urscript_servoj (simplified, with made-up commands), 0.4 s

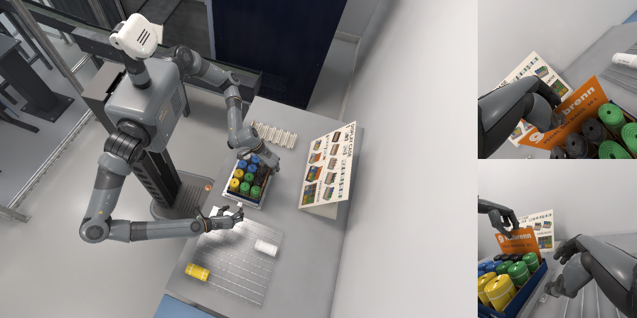R joints -19 58 -19 112 146 -11 -49, 437 -203 107, 25 78 -57, 96 -12 26, 51, tips 17 13 124, 27 80 125, 6 80 124, -13 40 67. L joints 35 34 -62 109 7 -70 64, 551 -3 185, 12 -3 -99, -96 23 -13, 8, tips 17 -33 123, 24 -58 124, 6 -56 125, -13 -42 57. Torso joints 805. Base. Camera 535 -560 1275, -11 47 -88, 97 26 2
right: servoj([-0.3263, 1.0202, -0.3290, 1.9489, 2.5465, -0.1923, -0.8522])
right: rq_move(120)
right: set_thumb([0.017, 0.013, 0.124])
right: set_index([0.027, 0.080, 0.125])
right: set_middle([0.006, 0.080, 0.124])
right: set_ring([-0.013, 0.040, 0.067])
left: servoj([0.6084, 0.5851, -1.0746, 1.9107, 0.1263, -1.2296, 1.1119])
left: rq_move(235)
left: set_thumb([0.017, -0.033, 0.123])
left: set_index([0.024, -0.058, 0.124])
left: set_middle([0.006, -0.056, 0.125])
left: set_ring([-0.013, -0.042, 0.057])
set_torso([0.805])
set_base([0.000, 0.000, 0.0000])

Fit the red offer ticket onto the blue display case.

right: rq_move(121)
right: set_index([0.027, 0.081, 0.125])
right: set_ring([-0.013, 0.040, 0.066])
left: rq_move(176)
left: set_thumb([0.017, -0.024, 0.123])
left: set_index([0.025, -0.069, 0.124])
left: set_middle([0.006, -0.070, 0.125])
left: set_ring([-0.013, -0.040, 0.066])
set_base([0.000, 0.000, -0.0001])
